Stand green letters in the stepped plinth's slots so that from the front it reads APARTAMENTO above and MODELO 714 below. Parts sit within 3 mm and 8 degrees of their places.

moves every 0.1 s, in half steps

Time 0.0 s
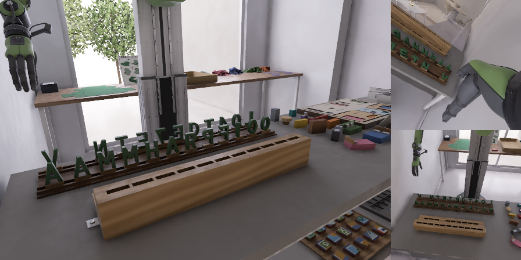C519 R383524433500600500546500411096t515488623i521606624m504606625r487607622e364420499

hold
Rm500498500
Ri498500500m500481499r500489501
Ri496500500m500456485r500458494
Ri495500500m502446462r502437467
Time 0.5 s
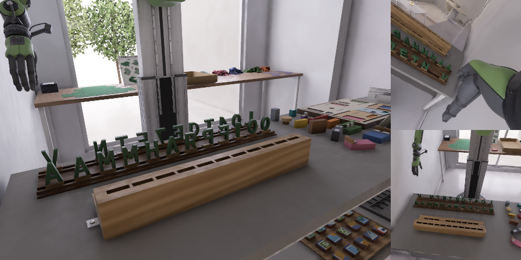C519 R383524433500600500546500411096t515488623i520606624m504592625r487598623e364420499

Rm502461457r503451448
Ri498500500m502484471r502480459
Rr501497481
Rm500499494r500499493
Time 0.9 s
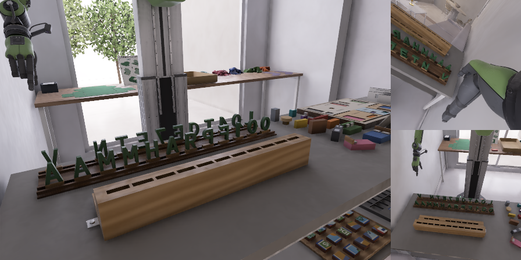C519 R383524433500600500546500411072t515488623i515605624m506544579r490540571e364420499

Rt500501500i500499500m500500495r500500495
R522494497501500498500t500509501i500491501
R553484492504500495500t500514501i500488501r500501498
R580474489508498493500t500515501i500485501
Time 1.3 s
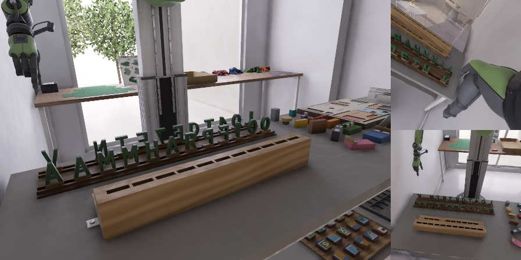C519 R388523432502600501546500411058t515497624i515596625m506544574r490540566e365418497

R593468488508498493500t500513500i500486500
R597466489506498495500t500513500i500487500
R598464492506500495500t500513500i500488500
R595460495506500495500t500512500i500488500
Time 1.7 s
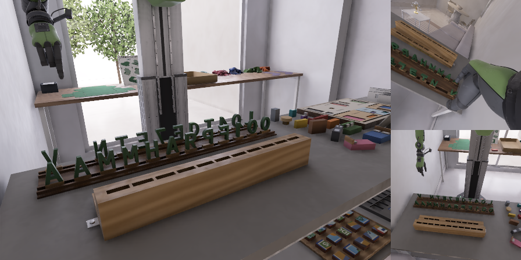C519 R407517430505600506547503412036t515511624i515581625m506544574r490540566e373409486

R594458497504498495500t500510500i500489500
R593456498502498497500t500508500i500495500
R592454500502498497500t500502500i500496500
R592452503t500503500
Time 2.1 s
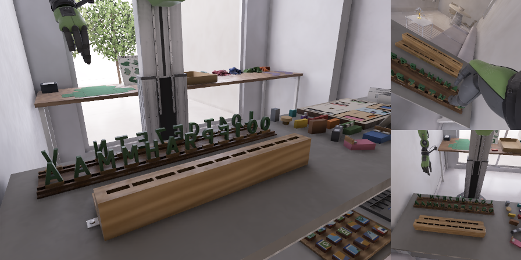C519 R430506430508599509548504412018t515524624i516569625m506543574r490540566e383398477

R591450504498498499500t500501500m500500499
R589446508496498499500i500498500m500500498r500500499
R587444509496498499500t500502500m501500500r500500499
R579446511496498499500t500501500i499500500m500500501r500500501
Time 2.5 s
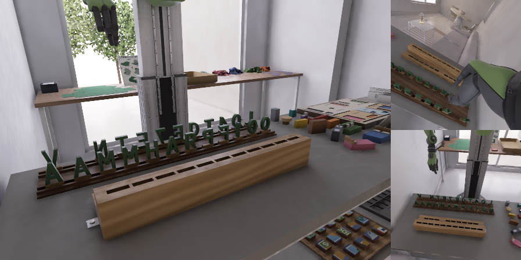C519 R449495431508599507549503413015t515525625i516567625m506543573r490540565e399385470

R569450511494498501500r500500501
R547464510494498501500
R519484504
R502496501
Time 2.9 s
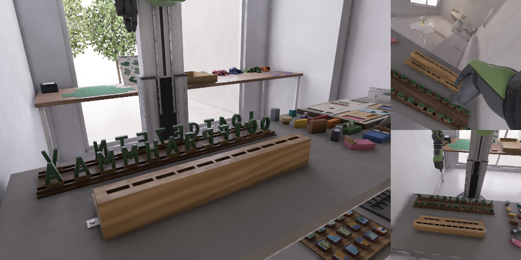C519 R460487433506600504550501413015t515526625i515568625m506543574r490540566e410377468

hold
hold
hold
hold
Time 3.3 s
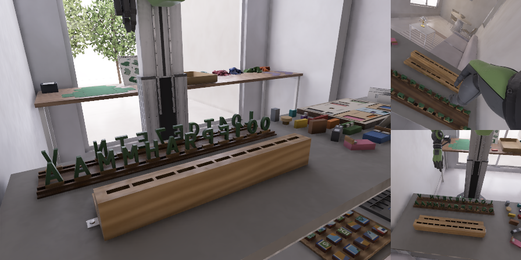C519 R459487433507600504550500413015t515526625i515568625m506543574r490540566e409377469

hold
R502500501
hold
R500500500
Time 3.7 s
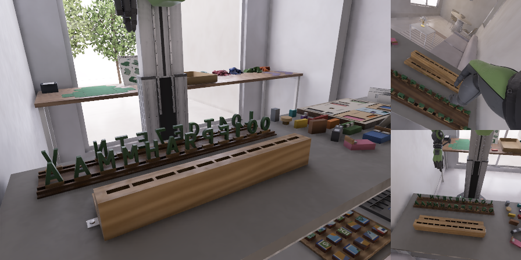C519 R460487433507600504550500413015t515526625i515568625m506543574r490540566e410377468

hold
hold
R502504501e499506502
R500512500e499514502
R500520500e500522500
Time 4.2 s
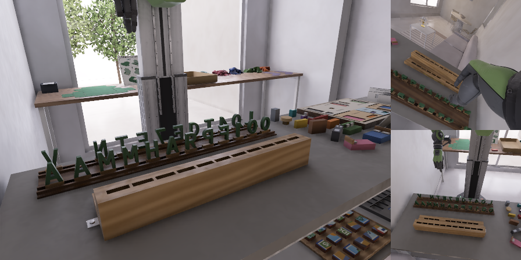C519 R460488433507600504550500413015t515526625i515568625m506543574r490540566e409378469

R501528498e500528500
R503536500e500536500
R503544500e503542500
R500550500e507544498
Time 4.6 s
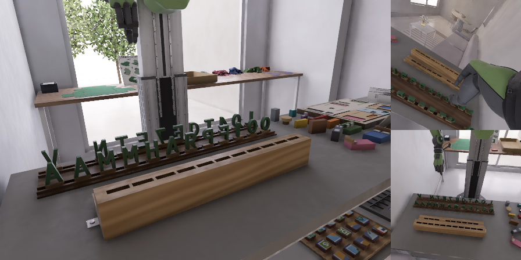C519 R460495433507600504550500413015t515526625i515568625m506543574r490540566e409386469

R500556500e509546494
R500552500e508544496
R503548500e504544498
R503548500e504544498
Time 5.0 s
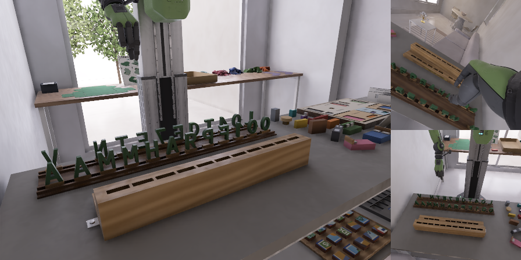C519 R459506433506600505550501413015t515526625i515568625m506543574r490540566e411396468

R502546501e501544498
R502546501e500544500
R501546498e500544500
R501546498e500544500
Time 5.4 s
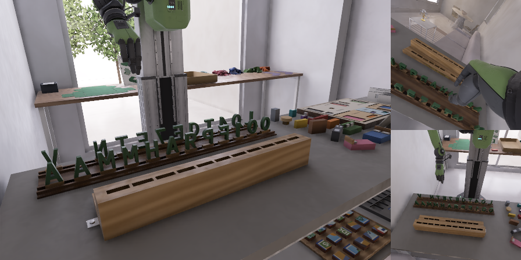C519 R459517433506600505549501413015t515526625i515568625m506543574r490540566e411406468

R502546501e500544500
R502546501e501544498
R503546500e501544498
R501548498e503544500
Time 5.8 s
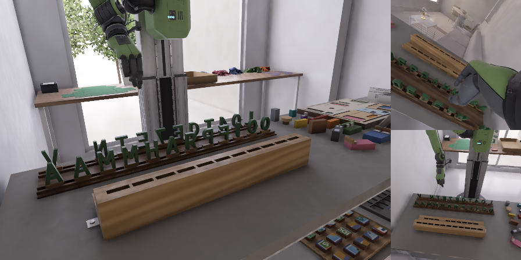C519 R460527433506600505549501413015t515526625i515568625m506543574r490540566e411416468

R501548498e501544498
R502546501e500544500
R502546501e500544500
R500548500e501544498
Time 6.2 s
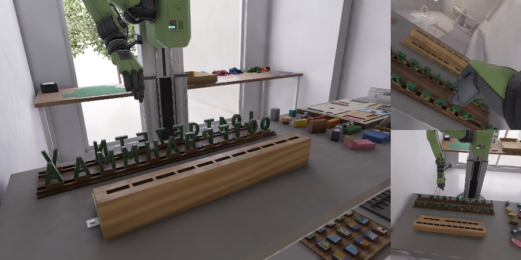C519 R460537433506600505550501413015t515526625i515568625m506543574r490540566e411426468

R501546498e501544498
R503546500e501544498
R503546500e501544498
R502548501e501546498
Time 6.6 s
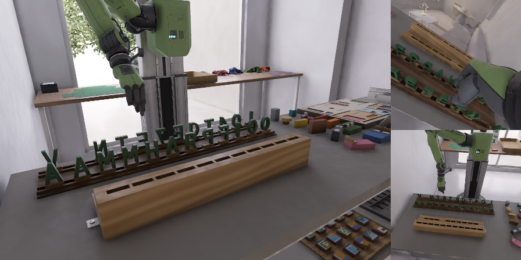C519 R460547433506600505549501413015t515526625i515568625m506543574r490540566e411436468

R500548500e501544498
R500548500e501544498
R501546498e500544500
R503542500e497544500
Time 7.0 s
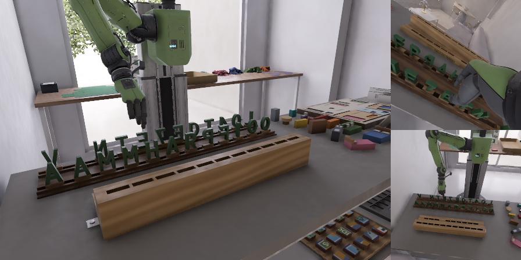C519 R459557433506600505549501413015t515526625i515568625m506543574r490540566e411446468

R503536500e491542506
R502528501e489534505
R500518500e493522502
R500508500e497510500
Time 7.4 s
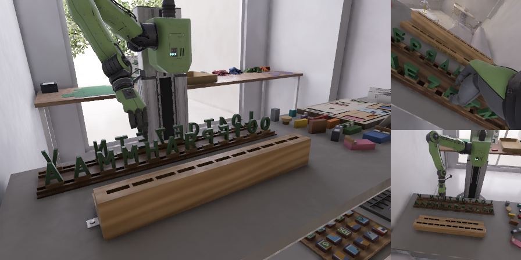C519 R460564433507600504550500413015t515526625i515568625m506543574r490540566e409453469

hold
hold
Rt500504500i500496500
Rt499505500i500495500
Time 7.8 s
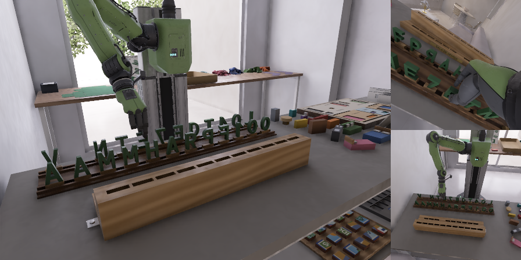C519 R460564433507600504550500413014t515526625i515567626m506543574r490540566e409454469

Rt500505500i501495500
Rt500505500i501494500
Rt500505500i500495500
Rt500505500i500495500
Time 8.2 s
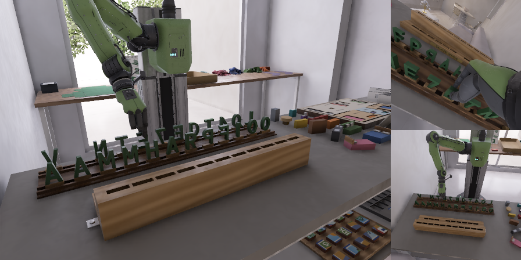C519 R460564433507600504550500413003t515534625i516559626m506543574r490540566e409454469

Rt500505500i501494500
Rt500501499i500498499
Rt500502499i500497499m500500499r500500499
Ri500498499r500500498
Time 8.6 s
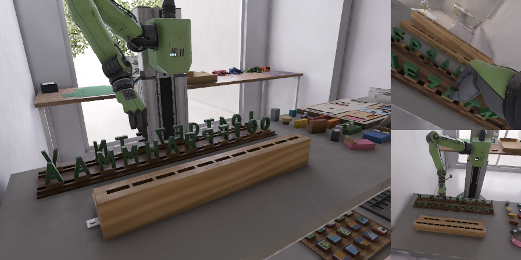C519 R460564433507600504550500413001t515534624i516558626m506544574r490540566e409454469

Rm500500498
hold
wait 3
R497500500
hold
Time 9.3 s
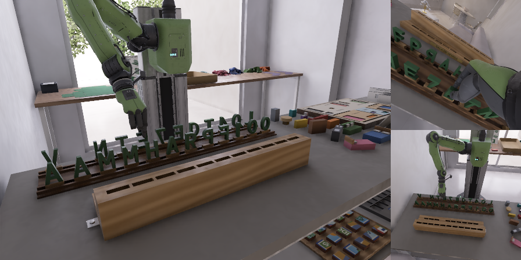C519 R460564433507600504550500413001t515534625i516558626m506544572r490540564e409454469

hold
hold
R500498500
R500486500e501486498
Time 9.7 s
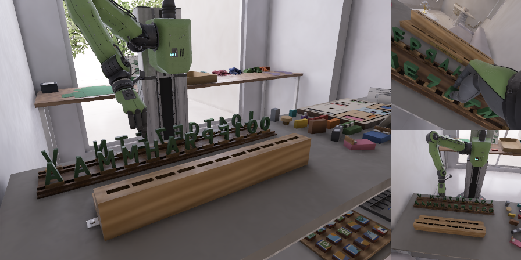C519 R459564433507600504550500413001t515534625i516558626m506544572r490540564e409454469

R500470500e503470500
R500456500e497458500
R500446503e491456506
R499442502e488454506
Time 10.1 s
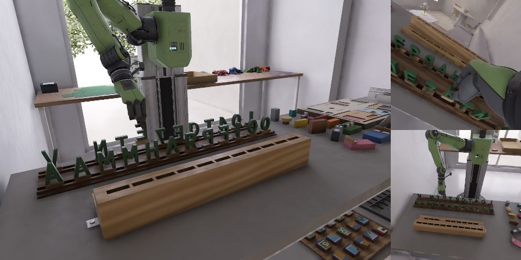C519 R460557433507600504550500413001t515534625i516558626m506544572r490540564e408446469

R497448500e492456504
R499454502e497458500
R500454500e500456500
R499454502e500456500
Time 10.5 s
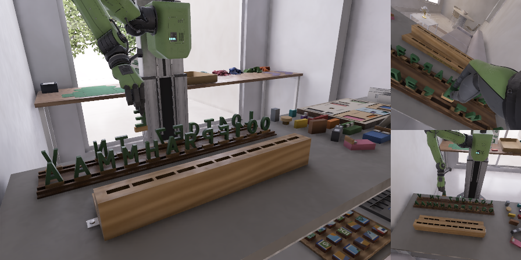C519 R460546433508600504550499414001t515534625i516558626m506544572r490540564e408435469

R499458502e501458498
R499468502e509462494
R500482500e508478496
hold
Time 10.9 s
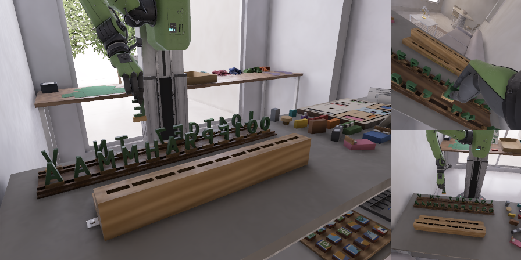C519 R459538433507600504550500413001t515534625i516558626m506544572r490540564e409428469

hold
hold
hold
B500500501
